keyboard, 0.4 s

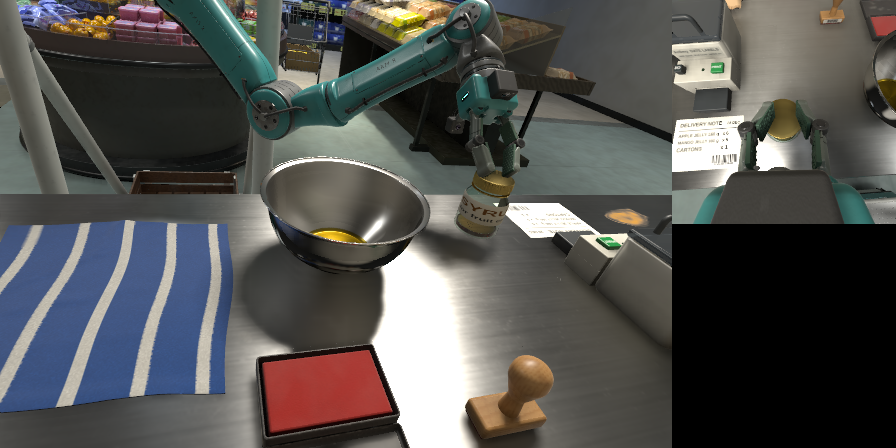R 262 195 498, 15 64 -76, -98 -2 -21, 38. Camera 1213, 8 54 83, 99 -14 0

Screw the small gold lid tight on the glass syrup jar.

> d1 r15 q18 z17
